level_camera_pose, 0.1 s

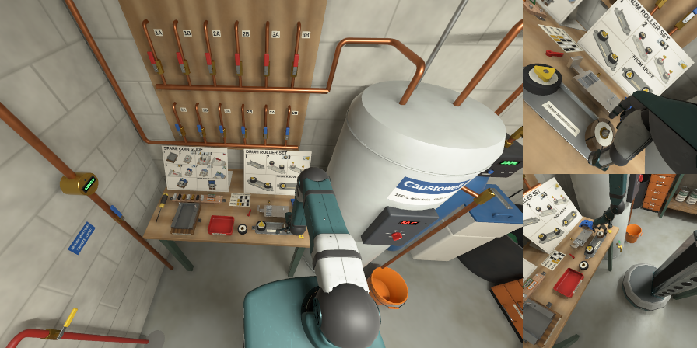R 149 1054 536, 0 100 0, 1 0 100, 46, tips 15 5 124, 15 89 126, 6 43 74. Camera 1106, 0 75 66, 100 0 0
R537764384500600500501500600046t500500500i500500500m500500500

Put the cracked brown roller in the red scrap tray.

R537766384500600500500500600046t500501500i500500499
